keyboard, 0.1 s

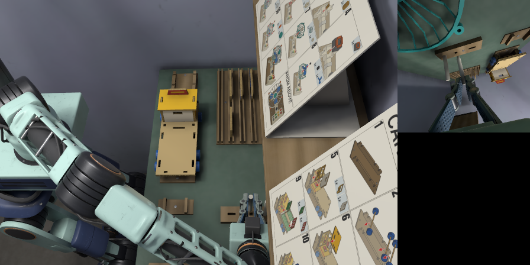R 64 918 425, 7 50 86, -100 0 7, 11. Base. Camera 1024, -6 82 57, 100 7 0

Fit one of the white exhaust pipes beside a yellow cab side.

> a13 r4 w14 x10
